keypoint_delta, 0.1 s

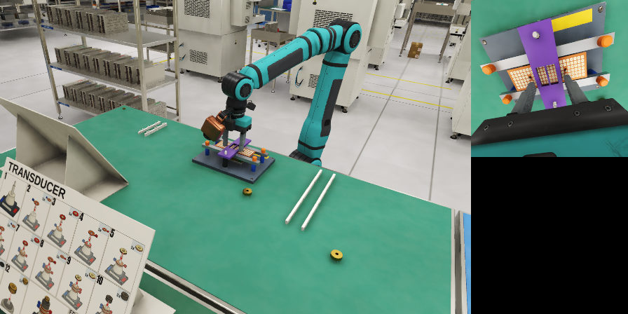R 25 581 1080, -1 100 0, 87 1 -50, 57. Camera 1460, 3 50 86, 100 -6 0

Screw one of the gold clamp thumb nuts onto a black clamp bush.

R504469485499500499501500503
